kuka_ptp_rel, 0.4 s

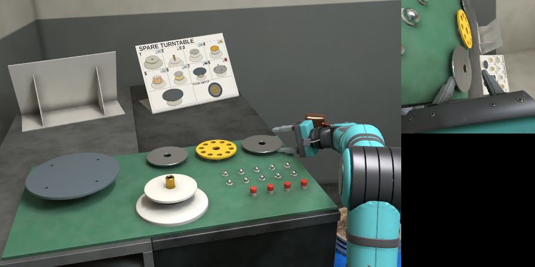R joints 33 18 93 84 64 -17, 877 -297 55, 80 55 -25, 21 14 97, 62. Camera -316 416 701, 86 -31 -41, -37 -93 -5

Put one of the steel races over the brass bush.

PTP_REL {A1 -0.06, A2 0.00, A3 -0.08, A4 -0.03, A5 -0.08, A6 -0.04}
GRIP(21.8)
